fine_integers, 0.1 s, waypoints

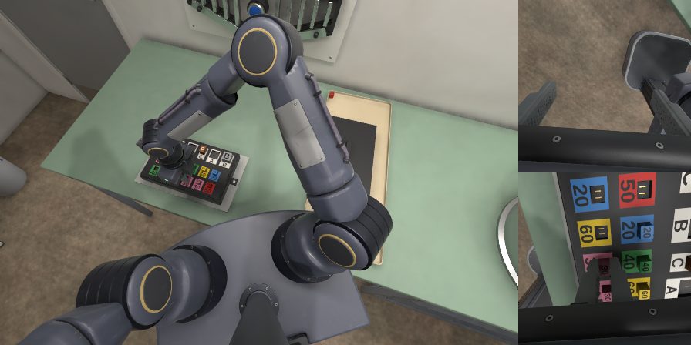R 362 133 67, 0 0 -100, 83 -55 0, 11. L 172 462 356, 0 0 -100, 10 -99 0, 110. Base. Head -15 66. Camera 29 -13 743, 39 -11 -91, -26 -97 0
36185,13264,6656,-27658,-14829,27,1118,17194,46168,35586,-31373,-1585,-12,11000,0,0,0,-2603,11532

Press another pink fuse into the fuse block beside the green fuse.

36232,13222,6871,-27685,-14848,17,2518,17166,46165,35586,-31386,-1364,58,11000,-25,-8,0,-2549,11483
